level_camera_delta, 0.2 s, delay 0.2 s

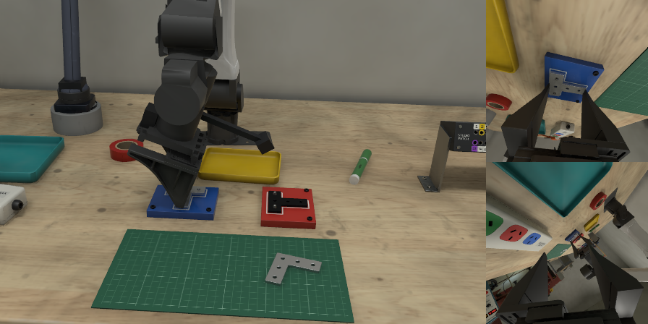R -410 302 703, 82 56 8, 26 -50 83, 75. L -82 384 675, -34 94 4, -5 2 -100, 59. Camera 1231, 1 44 90, 100 -2 0

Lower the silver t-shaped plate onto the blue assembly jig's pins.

L500501500498501500516
